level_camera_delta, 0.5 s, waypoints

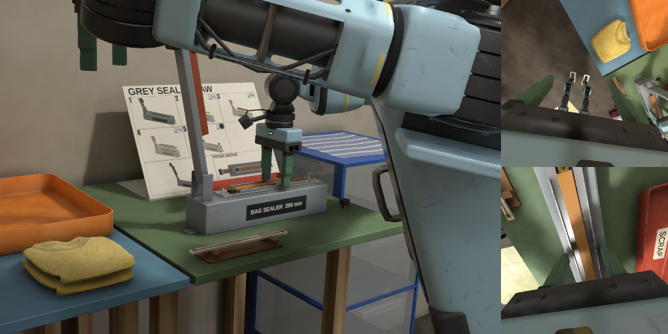R 73 350 1381, -1 100 -1, -61 0 79, 59. L -202 62 884, 0 100 0, 13 0 99, 110. Base. Camera 441, 1 23 97, 100 -4 0

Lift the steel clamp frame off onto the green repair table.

R500505500500500502476 L500500500500500500500 B500500500
